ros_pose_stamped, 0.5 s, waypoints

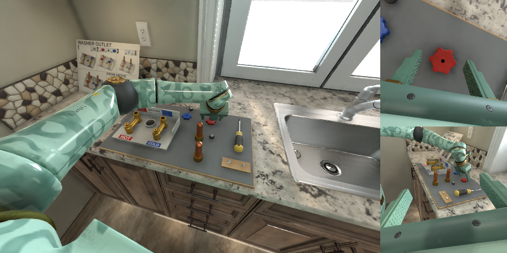R 340 -294 266, 30 95 -7, 91 -27 31, 110. L 644 129 46, 45 14 -88, 30 -95 0, 68. Base. Camera 140 31 471, 67 27 -69, 38 -93 0
right_pose: {position: {x: 0.3400, y: -0.2936, z: 0.2657}, orientation: {x: -0.515, y: -0.519, z: -0.606, w: 0.312}}
right_gripper: {position: 0.1100}
left_pose: {position: {x: 0.6438, y: 0.1287, z: 0.0462}, orientation: {x: -0.959, y: -0.146, z: -0.242, w: 0.035}}
left_gripper: {position: 0.0679}
base: {forward: 0.0000, left: 0.0000, turn_left: 0.000}

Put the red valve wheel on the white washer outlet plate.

right_pose: {position: {x: 0.3399, y: -0.2935, z: 0.2658}, orientation: {x: -0.515, y: -0.519, z: -0.606, w: 0.312}}
left_pose: {position: {x: 0.6474, y: 0.1298, z: 0.0311}, orientation: {x: -0.958, y: -0.147, z: -0.245, w: 0.034}}
